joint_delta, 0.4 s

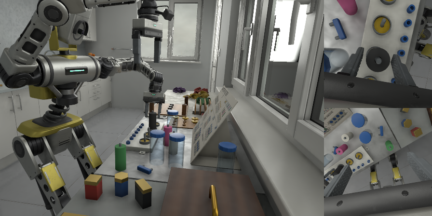R joints 136 -2 -127 48 -33 100 -141, 491 -29 400, 0 0 -100, 0 -100 0, 110. L joints 46 95 -59 129 101 -58 -40, 323 289 105, 15 -40 -90, -94 -34 -1, 55. Torso joints 325. Base. Camera 895 -660 420, -46 85 -24, 87 49 3

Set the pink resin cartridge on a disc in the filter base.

R499499500497500501499500 L569445603480550354567513 B500500500
